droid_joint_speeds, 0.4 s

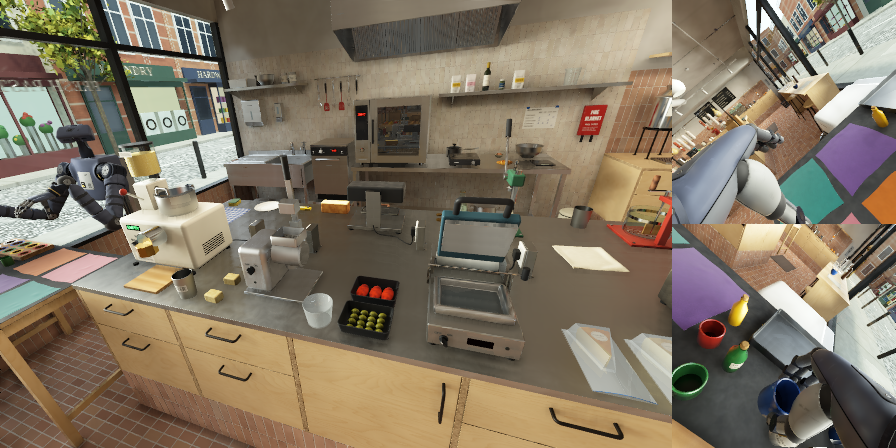R joints 27 23 0 95 26 -84 -3, 604 -321 126, 1 1 -100, 99 10 1, 42, tips 15 19 124, 21 76 125, 4 77 126, -12 71 122, -27 73 109. L joints 29 16 -3 137 22 -100 11, 510 191 322, 41 -9 -91, -89 19 -42, 96, tips 15 12 123, 21 -106 124, 4 -106 125, -13 -107 122, -28 -104 102. Torso joints 788. Base. Camera 1253 2159 789, -85 -33 -42, -33 94 -7

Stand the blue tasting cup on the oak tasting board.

[-0.53, 0.13, 0.36, 0.61, 0.19, -0.16, -0.02, 0.71, 0.000, -0.016, 0.003, 0.001, 0.006, 0.001, 0.000, 0.003, -0.001, 0.000, 0.000, 0.000, 0.000, 0.000, 0.000, 0.00, 0.00, 0.00, -0.01, 0.00, 0.00, 0.00, 0.00, 0.000, 0.000, 0.000, 0.000, 0.000, 0.000, 0.000, 0.000, 0.000, 0.000, 0.000, 0.000, 0.000, 0.000, 0.000, 0.000, 0.000, 0.000, 0.000]
